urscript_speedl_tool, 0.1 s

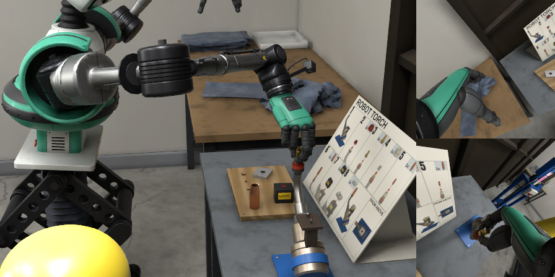R 190 526 1195, 1 100 1, 46 1 -89, 10, tips 15 33 124, 25 57 126, 6 58 125, -10 42 56, -22 41 51. L 28 314 1857, 0 100 0, -100 0 -9, 96, tips 15 12 123, 21 -106 124, 4 -106 125, -13 -107 122, -28 -104 102. Base. Camera 777, -1 38 93, 100 2 0

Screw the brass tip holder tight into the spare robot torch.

speedl(in_tool([-0.002, -0.001, 0.004, 0.02, -0.01, 2.14]), a=5) # right
rq_move(255) # right
set_thumb([0.000, 0.000, 0.000]) # right
set_index([0.000, 0.000, 0.000]) # right
set_middle([0.000, 0.000, 0.000]) # right
set_ring([0.000, 0.000, 0.000]) # right
set_little([0.000, 0.000, 0.000]) # right
speedl(in_tool([0.000, 0.000, 0.000, 0.00, 0.00, 0.00]), a=5) # left
rq_move(0) # left
set_thumb([0.000, 0.000, 0.000]) # left
set_index([0.000, 0.000, 0.000]) # left
set_middle([0.000, 0.000, 0.000]) # left
set_ring([0.000, 0.000, 0.000]) # left
set_little([0.000, 0.000, 0.000]) # left
set_base([0.000, 0.000, 0.00])
